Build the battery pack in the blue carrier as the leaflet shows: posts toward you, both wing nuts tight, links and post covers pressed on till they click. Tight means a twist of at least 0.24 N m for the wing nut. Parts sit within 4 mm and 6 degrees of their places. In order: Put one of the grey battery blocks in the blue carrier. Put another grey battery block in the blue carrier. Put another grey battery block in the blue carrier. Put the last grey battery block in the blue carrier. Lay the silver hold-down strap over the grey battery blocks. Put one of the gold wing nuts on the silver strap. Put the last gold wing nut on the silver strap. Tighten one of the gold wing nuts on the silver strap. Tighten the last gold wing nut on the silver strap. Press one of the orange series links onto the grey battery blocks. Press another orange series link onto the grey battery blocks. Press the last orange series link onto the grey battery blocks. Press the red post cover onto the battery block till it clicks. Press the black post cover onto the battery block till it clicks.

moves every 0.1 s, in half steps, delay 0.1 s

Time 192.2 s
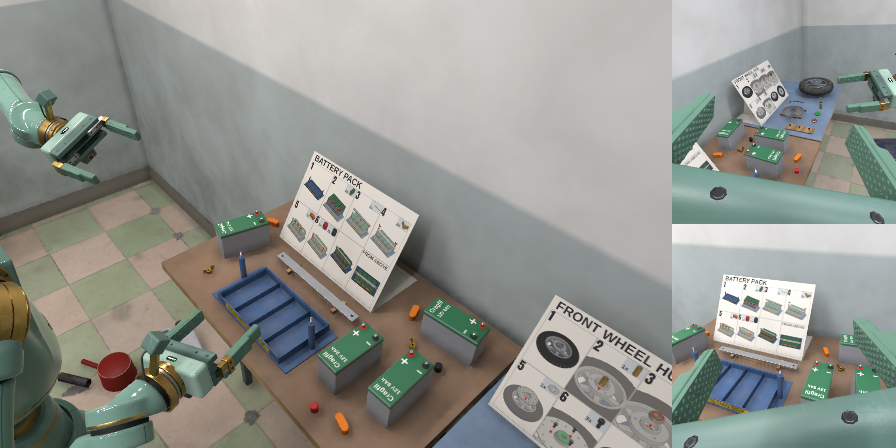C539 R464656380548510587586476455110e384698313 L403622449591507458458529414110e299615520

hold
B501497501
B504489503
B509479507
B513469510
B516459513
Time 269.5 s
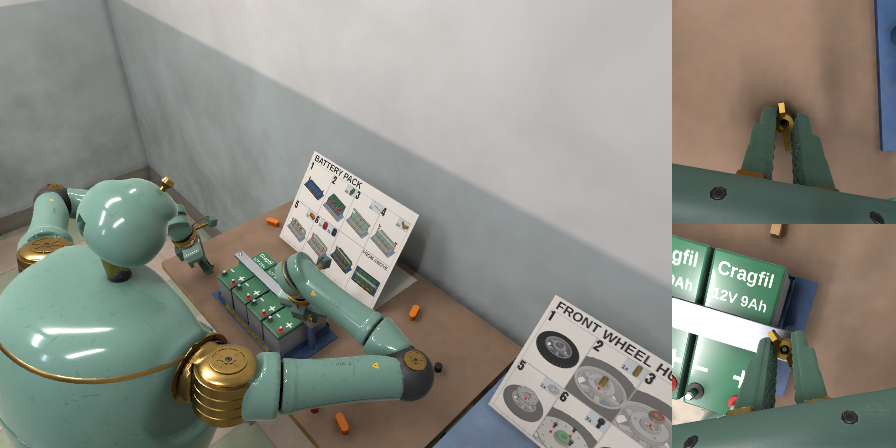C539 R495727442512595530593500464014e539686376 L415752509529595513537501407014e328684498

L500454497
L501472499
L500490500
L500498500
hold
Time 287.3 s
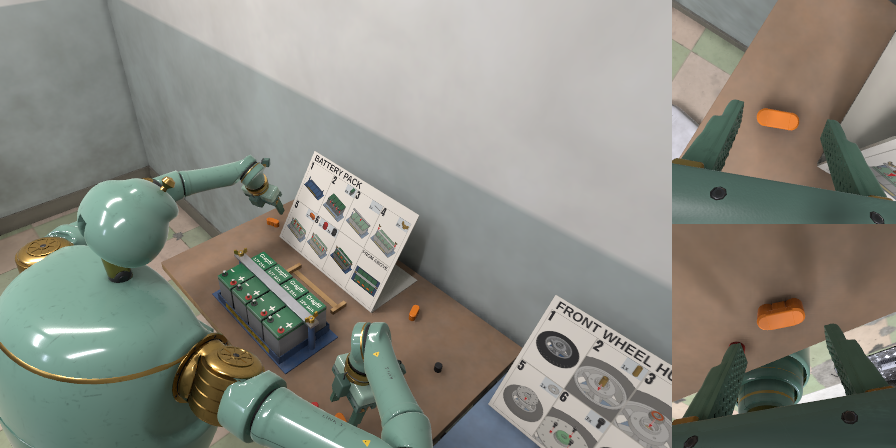C539 R513743389478597490542500409066e532676325 L456741567521589540588500452066e387684501

L500500497501500499500
hold
hold
R499526501
R499552501
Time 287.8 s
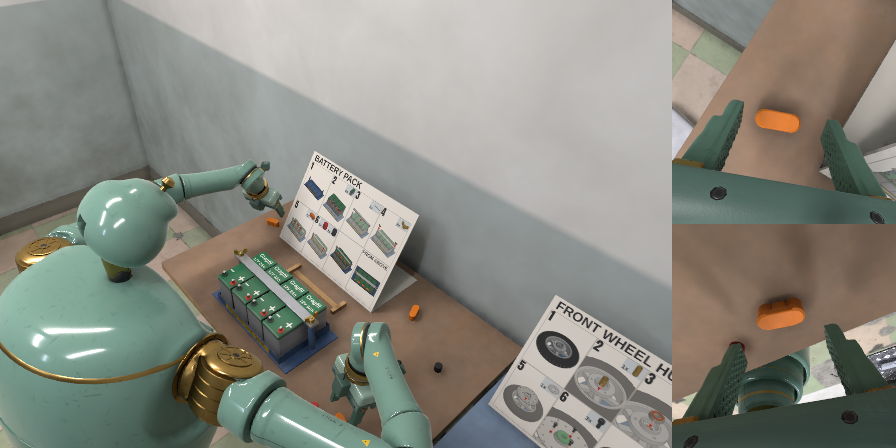C539 R513743389478597490542500409066e532676325 L456742567522589540588500452066e386685502

R499556499
R499544499
R499524499
hold
hold
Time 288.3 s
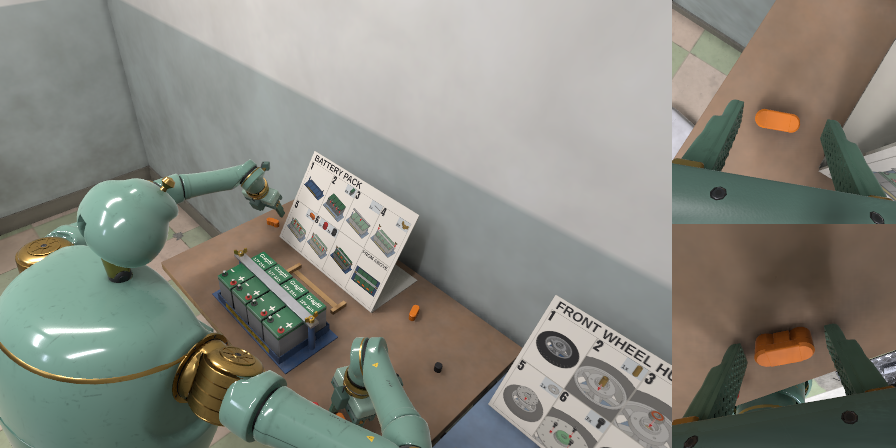C539 R513755389478597489542500409066e533680327 L456742567522589540588500452066e386685502

R500498500501502499460
R500500500500502500460
R499500499500500500460
R499500499500500500490
R499496499500500500490
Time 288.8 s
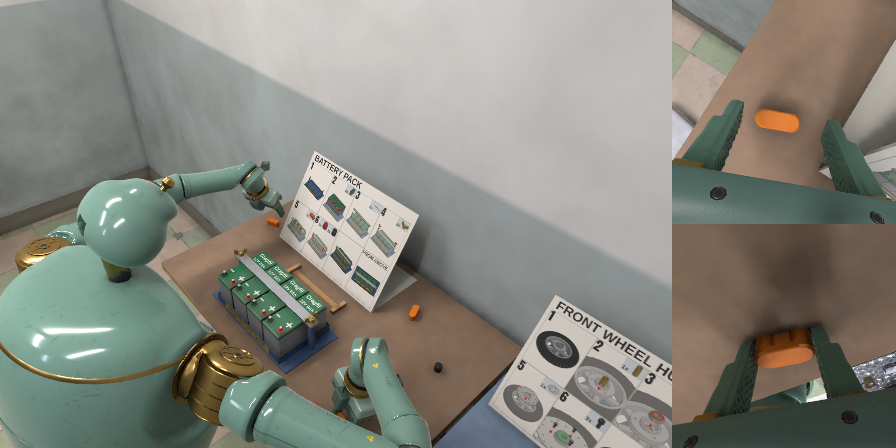C539 R513755389478597490542500409045e533679327 L456742567522589540588500452066e386685502

R499480499500500500490
R500460500
R500452500
R499454499
R499470499
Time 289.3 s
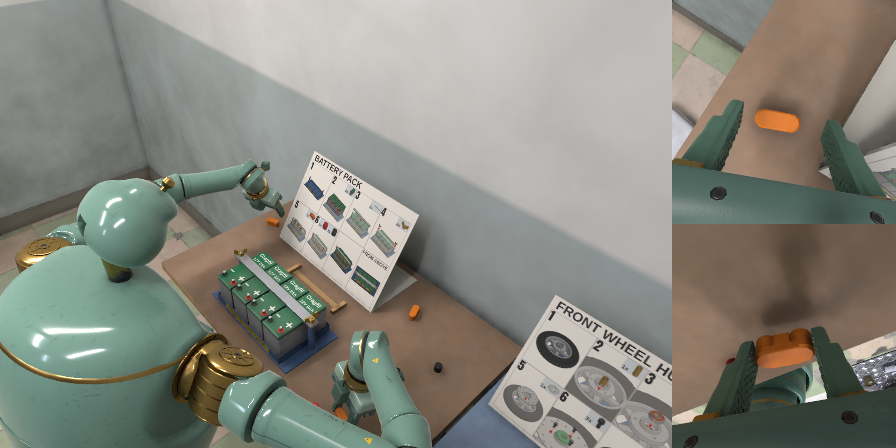C539 R513748389478597490541500409045e532677325 L456742567522589540588500452066e386685502

hold
hold
hold
hold
R493464507500496500500
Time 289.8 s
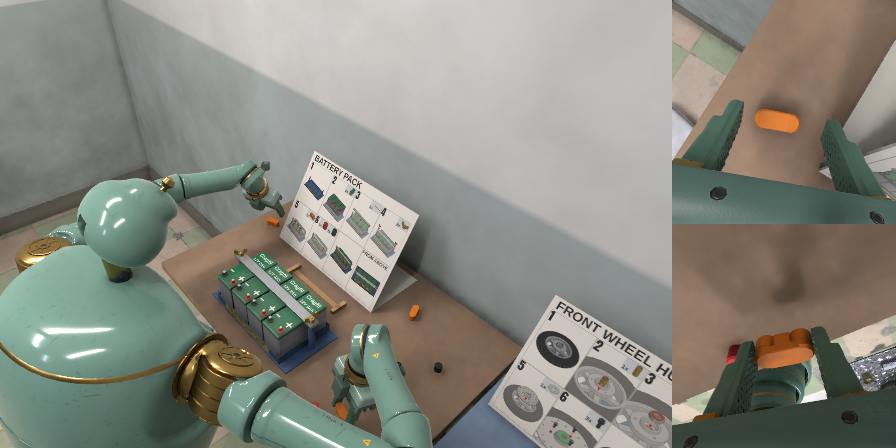C539 R513744389478597490541500409045e532676325 L456742567522589540588500452066e386685502

R486430517500494500500
R468422536500492500500
R451430556499490501500
R439446572497488503500
R433462581499490501500e531536631
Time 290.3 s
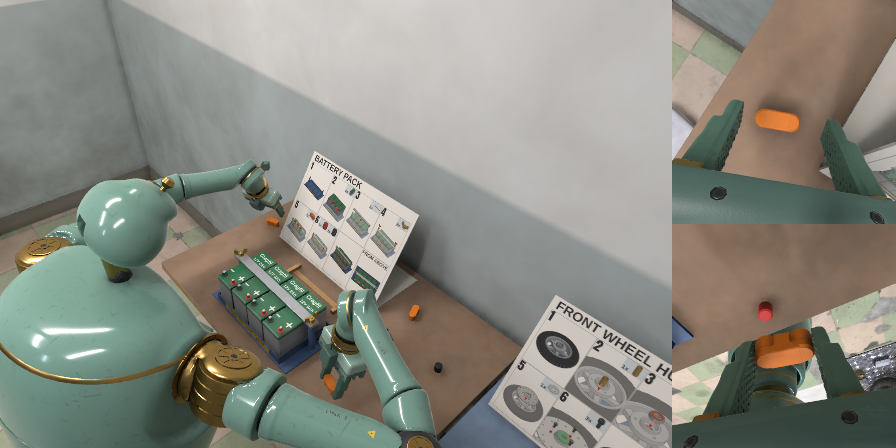C539 R505728399479597489548500412045e536679334 L456742567522589540588500452066e386685502

R429476582499492501500e520530639
R428484583501492501500
R428490586501492501500
R428490586501492501500
R428492583500492503500
